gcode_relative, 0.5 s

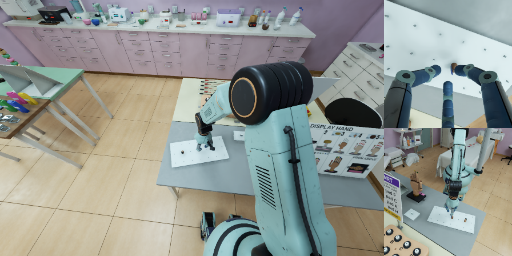R 421 187 74, -1 -1 -100, -4 100 -1, 27, tips 0 -22 147, 18 11 147, -18 10 147. Base. Camera 45 217 763, 59 5 -81, 9 -100 0

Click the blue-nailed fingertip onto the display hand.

G91 G1 X1.8 Y15.6 Z-10.6 A-0.2 B-0.3 C1.2 S27.1
